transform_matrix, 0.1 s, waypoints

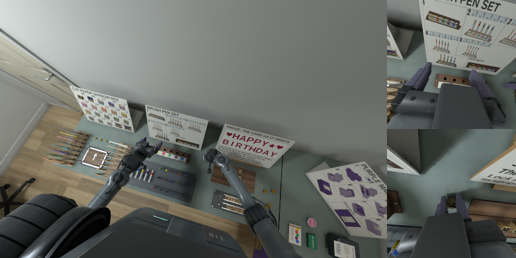R 324 -70 23, 0 0 -100, 32 -95 0, 23. L 312 300 229, 67 0 -74, 0 -100 0, 94. Base. Camera 210 14 1005, 30 8 -95, 26 -97 0
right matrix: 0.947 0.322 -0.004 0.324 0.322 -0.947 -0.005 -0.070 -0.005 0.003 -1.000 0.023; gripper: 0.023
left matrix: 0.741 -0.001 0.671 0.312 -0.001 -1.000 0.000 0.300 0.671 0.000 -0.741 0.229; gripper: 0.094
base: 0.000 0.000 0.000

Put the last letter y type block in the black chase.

right matrix: 0.950 0.313 -0.003 0.324 0.313 -0.950 -0.004 -0.070 -0.004 0.003 -1.000 0.023; gripper: 0.017
left matrix: 0.752 0.002 0.659 0.311 0.000 -1.000 0.003 0.299 0.659 -0.002 -0.752 0.229
